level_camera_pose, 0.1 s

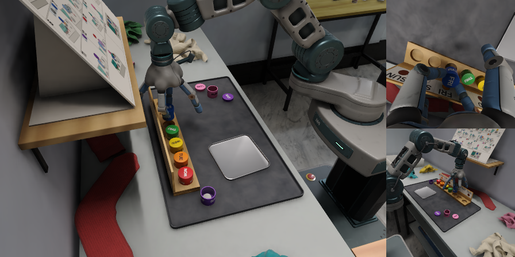R -85 553 683, 1 100 0, -12 0 -99, 32, tips 0 -25 156, 98 0 155, 0 26 157, -97 0 156. Base. Camera 650, -1 69 73, 100 1 0
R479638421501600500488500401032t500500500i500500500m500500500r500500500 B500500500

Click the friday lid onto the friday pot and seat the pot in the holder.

R479639420500600500488500401017t500523489m500463477
